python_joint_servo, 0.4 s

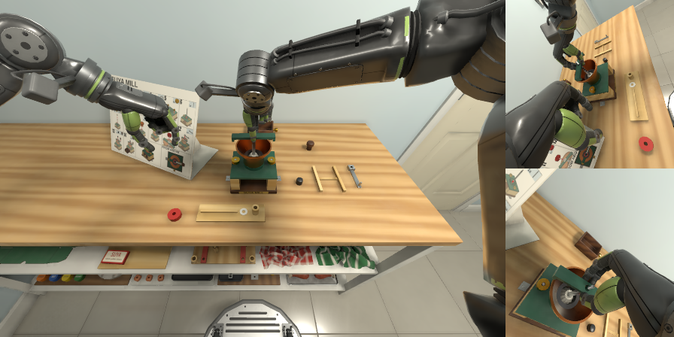R joints 127 11 -117 93 86 -65 83, 535 1 197, 3 -5 -100, 100 -2 3, 17, tips 15 31 124, 24 62 126, 7 62 125, -10 43 56, -22 42 50. L joints 103 63 -76 106 115 -77 -17, 430 212 244, 0 -1 -100, -43 90 0, 22, tips 15 -21 125, 15 -73 126, 7 -43 74, -10 -40 66, -21 -39 59. Torso joints 407. Base. Head 0 46. Camera 104 2 498, 70 0 -72, 0 -100 0
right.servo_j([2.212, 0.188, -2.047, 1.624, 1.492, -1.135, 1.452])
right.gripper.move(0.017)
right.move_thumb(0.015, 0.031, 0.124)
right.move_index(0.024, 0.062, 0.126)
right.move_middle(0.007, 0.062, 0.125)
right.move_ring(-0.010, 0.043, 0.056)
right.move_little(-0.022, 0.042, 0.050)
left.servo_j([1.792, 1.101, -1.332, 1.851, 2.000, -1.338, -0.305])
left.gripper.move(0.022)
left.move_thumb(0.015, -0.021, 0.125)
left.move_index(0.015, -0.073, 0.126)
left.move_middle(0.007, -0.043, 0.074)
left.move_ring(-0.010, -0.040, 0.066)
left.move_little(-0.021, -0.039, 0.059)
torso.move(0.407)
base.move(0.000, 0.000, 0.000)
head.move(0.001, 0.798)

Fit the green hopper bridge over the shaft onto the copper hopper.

right.servo_j([2.180, 0.198, -2.020, 1.623, 1.461, -1.158, 1.453])
right.gripper.move(0.002)
right.move_thumb(0.017, 0.050, 0.118)
right.move_index(0.022, 0.051, 0.122)
right.move_middle(0.006, 0.052, 0.121)
left.servo_j([1.793, 1.099, -1.332, 1.846, 2.000, -1.340, -0.307])
left.move_index(0.015, -0.074, 0.126)
left.move_little(-0.021, -0.039, 0.058)
head.move(0.002, 0.798)
